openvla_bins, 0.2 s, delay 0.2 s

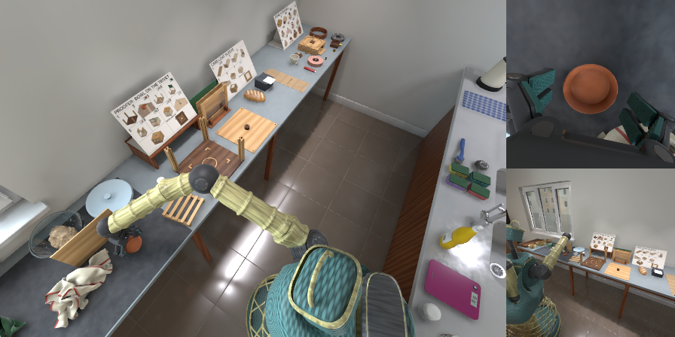R -614 375 1173, -2 56 83, -24 80 -55, 112. Base. Camera 1237, 2 -56 -83

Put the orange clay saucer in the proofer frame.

128 130 131 128 128 128 255 128 128 128
